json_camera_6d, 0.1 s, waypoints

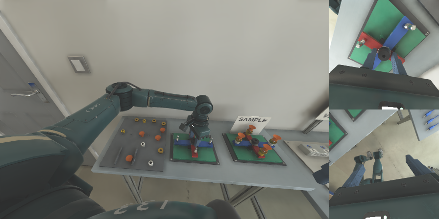R 380 155 207, 0 79 61, 91 26 -33, 110. L 143 150 539, 0 80 60, -31 -57 76, 40. Base. Camera 507, 0 -80 -61
{"right": {"position": [0.380, 0.155, 0.207], "rotation": [0.420, -0.551, 0.721, 0.907, 0.255, -0.334], "gripper": 0.110}, "left": {"position": [0.143, 0.150, 0.539], "rotation": [-0.952, 0.185, -0.245, -0.307, -0.574, 0.759], "gripper": 0.040}, "base": [0.000, 0.000, 0.000]}

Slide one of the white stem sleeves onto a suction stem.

{"right": {"position": [0.380, 0.155, 0.206], "rotation": [0.420, -0.550, 0.721, 0.907, 0.255, -0.334], "gripper": 0.110}, "left": {"position": [0.109, 0.127, 0.501], "rotation": [-0.850, 0.319, -0.419, -0.527, -0.513, 0.678], "gripper": 0.040}, "base": [0.000, 0.000, 0.000]}
